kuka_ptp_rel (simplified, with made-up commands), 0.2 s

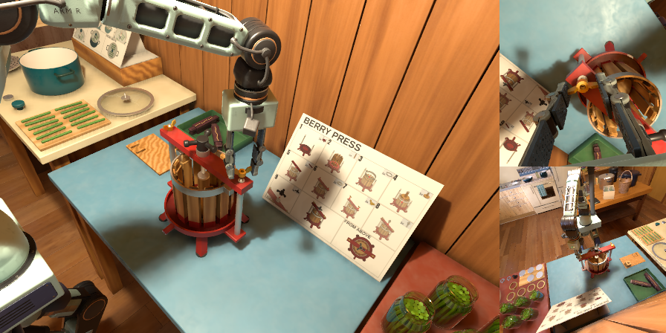R joints 26 23 1 86 1 71 96, 497 -208 298, 0 2 -100, -86 50 2, 42. Torso joints 330. Base. Camera 79 -570 787, 58 48 -66, 68 -73 7

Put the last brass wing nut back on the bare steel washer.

PTP_REL {A1 -0.07, A2 0.26, A3 -0.06, A4 0.69, A5 0.01, A6 -0.95, A7 0.00}
GRIP(29.8)
